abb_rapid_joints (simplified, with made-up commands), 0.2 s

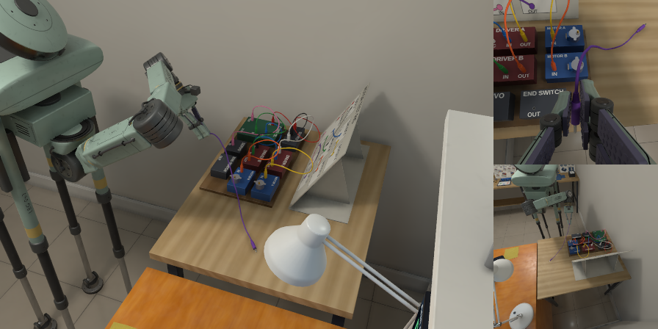R joints -2 121 -70 130 -83 108 126, 437 328 202, 62 5 -78, 12 -99 3, 9. Torso joints 581. Base. Camera 1243 -664 1059, -43 66 -61, 84 54 0
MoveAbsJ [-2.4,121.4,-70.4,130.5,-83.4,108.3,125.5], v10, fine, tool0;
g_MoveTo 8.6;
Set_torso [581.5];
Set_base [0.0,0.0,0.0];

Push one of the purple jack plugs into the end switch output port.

MoveAbsJ [-14.8,122.3,-81.1,125.4,-91.7,109.8,129.1], v300, fine, tool0;
g_MoveTo 0.0;
